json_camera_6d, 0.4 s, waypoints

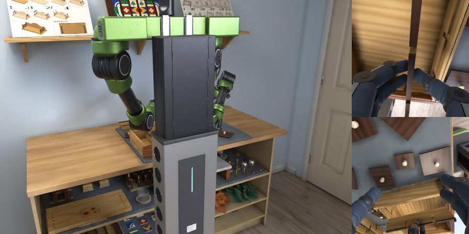R 225 -38 1772, -26 94 24, 24 31 -92, 84, tips 0 -51 145, 12 50 147, -12 50 147. L 14 32 1732, 1 99 13, 90 -7 43, 1, tips 0 10 144, 12 -8 146, -12 -8 146. Base. Camera 723, -1 -95 -32
{"right": {"position": [0.225, -0.038, 1.772], "rotation": [0.935, 0.177, 0.306, 0.243, 0.307, -0.920], "gripper": 0.084, "thumb": [0.000, -0.051, 0.145], "index": [0.012, 0.050, 0.147], "middle": [-0.012, 0.050, 0.147]}, "left": {"position": [0.014, 0.032, 1.732], "rotation": [-0.440, -0.113, 0.891, 0.898, -0.068, 0.435], "gripper": 0.001, "thumb": [0.000, 0.010, 0.144], "index": [0.012, -0.008, 0.146], "middle": [-0.012, -0.008, 0.146]}, "base": [0.000, 0.000, 0.000]}

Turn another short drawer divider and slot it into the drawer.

{"right": {"position": [0.225, -0.037, 1.772], "rotation": [0.935, 0.177, 0.307, 0.243, 0.307, -0.920], "gripper": 0.084, "thumb": [0.000, -0.052, 0.146], "index": [0.012, 0.050, 0.147], "middle": [-0.012, 0.050, 0.147]}, "left": {"position": [0.014, 0.032, 1.733], "rotation": [-0.440, -0.113, 0.891, 0.898, -0.066, 0.435], "gripper": 0.000, "thumb": [0.000, -0.015, 0.130], "index": [0.012, 0.018, 0.129], "middle": [-0.012, 0.020, 0.129]}, "base": [0.001, 0.013, -0.001]}
